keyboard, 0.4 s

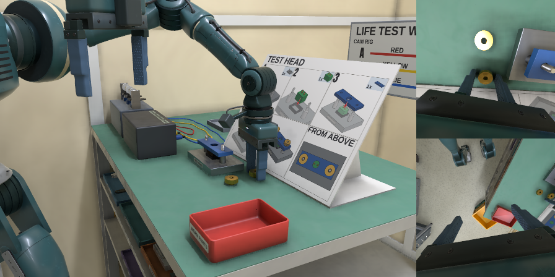R -136 69 525, 0 100 0, 46 0 89, 110. L 109 313 782, 0 100 0, -31 0 95, 42. Base. Camera 1178, 0 29 96, 100 1 0

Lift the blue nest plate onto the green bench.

L> r9
